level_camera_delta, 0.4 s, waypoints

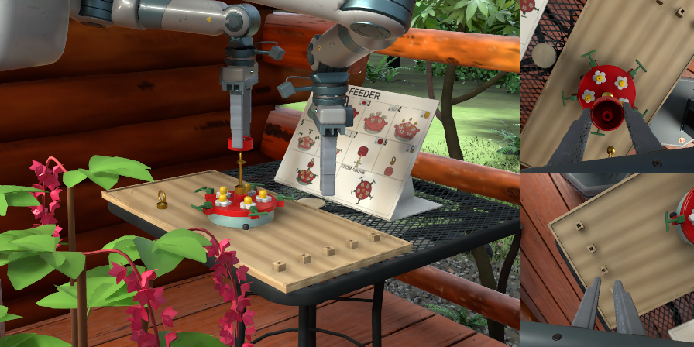R 132 412 1382, 1 100 1, -3 -1 100, 22. L -41 369 1602, 0 100 -1, -23 -1 -97, 52. Camera 1292, 0 27 96, 100 0 0

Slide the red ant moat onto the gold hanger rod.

R500500500 L499529499500500500489
